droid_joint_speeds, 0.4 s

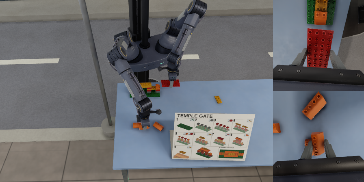R joints 14 62 14 62 -38 60 -66, 617 -262 52, 0 0 -100, 98 -18 0, 31. L joints -22 44 6 113 -38 39 -50, 382 34 100, 1 0 -100, -94 34 -1, 63. Torso joints 516. Base. Camera 1223 -511 1185, -61 21 -77, 35 94 -2

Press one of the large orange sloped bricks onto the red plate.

[-0.07, -0.28, -0.12, 0.65, 0.00, -0.32, 0.55, 1.00, -0.44, 0.14, 0.15, -0.24, 0.17, 0.24, 0.36, 0.52, 0.000, 0.000, 0.000, 0.000]
